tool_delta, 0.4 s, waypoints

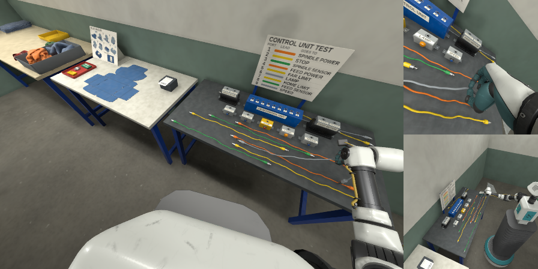R 636 591 276, 0 100 0, 64 0 77, 0, tips 17 35 107, 19 50 108, 6 45 64, -10 42 57, -22 41 52. Base. Head 15 54. Camera 731, 0 81 58, 100 0 0

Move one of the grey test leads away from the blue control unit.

R542500576500500500500t500505498i501495496m500500500r499500500l500500501 B500500500
